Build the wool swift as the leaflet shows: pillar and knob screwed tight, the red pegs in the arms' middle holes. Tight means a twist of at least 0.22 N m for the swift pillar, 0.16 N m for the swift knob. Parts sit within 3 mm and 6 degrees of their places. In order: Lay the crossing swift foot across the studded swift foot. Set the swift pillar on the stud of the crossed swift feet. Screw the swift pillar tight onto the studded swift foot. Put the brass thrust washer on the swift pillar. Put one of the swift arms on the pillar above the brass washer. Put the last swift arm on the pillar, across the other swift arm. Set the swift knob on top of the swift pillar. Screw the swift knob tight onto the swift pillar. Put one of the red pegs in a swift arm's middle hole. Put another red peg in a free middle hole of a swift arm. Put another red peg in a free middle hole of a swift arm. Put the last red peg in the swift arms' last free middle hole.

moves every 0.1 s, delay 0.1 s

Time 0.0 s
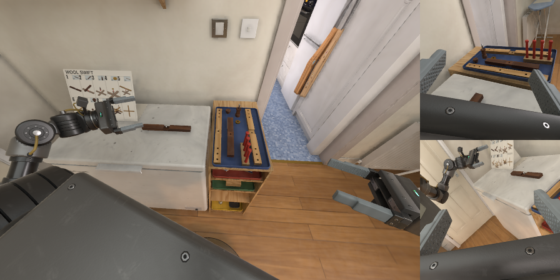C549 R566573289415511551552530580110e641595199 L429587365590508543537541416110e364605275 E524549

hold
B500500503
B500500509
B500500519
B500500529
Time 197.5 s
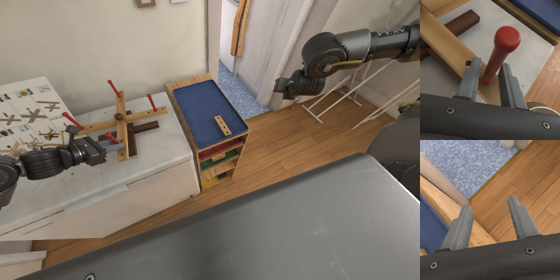C557 R576601384515567573598500480046e620526327 L407624330547559566581500442025e359604229 E481557

hold
L495493493500500500515
L490486485
L487481480e489486484
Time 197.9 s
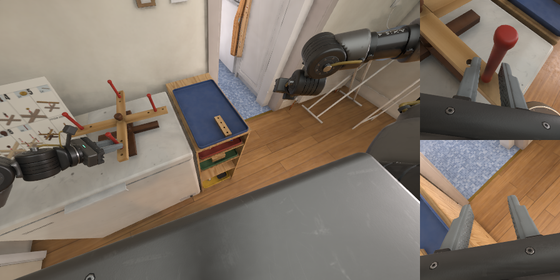C557 R576602384515567573598500480046e620526327 L405622328547559566582500442026e358603227 E481557

L486479479
L486475479
L486471480
L487465482
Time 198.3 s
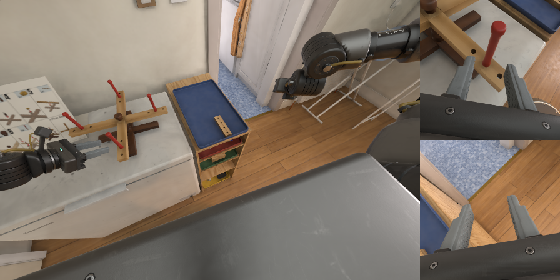C557 R576601384515567573598500480046e620526327 L400612319547559566582500442040e352596220 E481557

L488460483
L489458484
L489460484
L491469487
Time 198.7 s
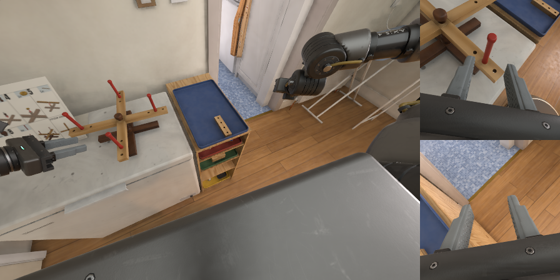C557 R576601384515567573598500480046e620526327 L394595312547559566582500442040e346582214 E481557

L493478490
L496488495
hold
hold
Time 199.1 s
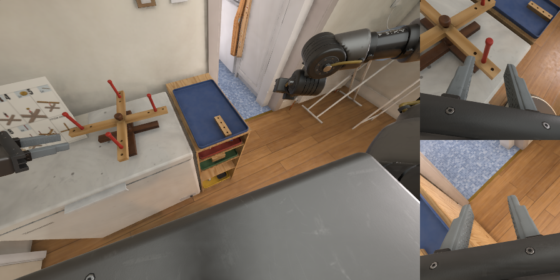C557 R576601384515567573598500480046e620526327 L392587308547559566582500442040e343574210 E481557

hold
hold
hold
hold
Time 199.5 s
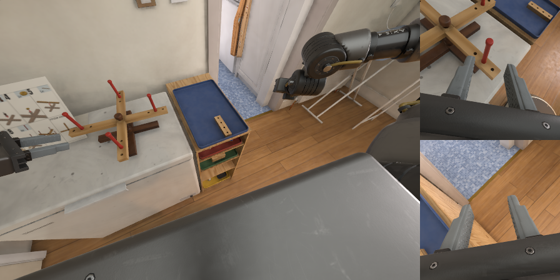C557 R576601384515567573598500480046e620526327 L392587308547559566581500442040e343574210 E481557

hold
hold
hold
hold
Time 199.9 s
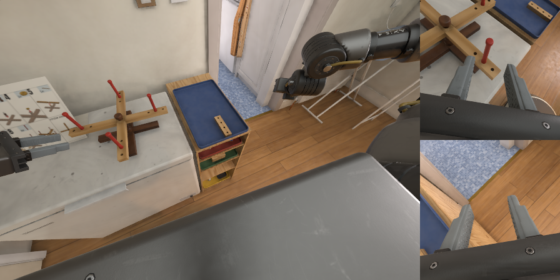C557 R576601384515567573598500480046e620526327 L392587308547559566581500442040e343574210 E481557

done
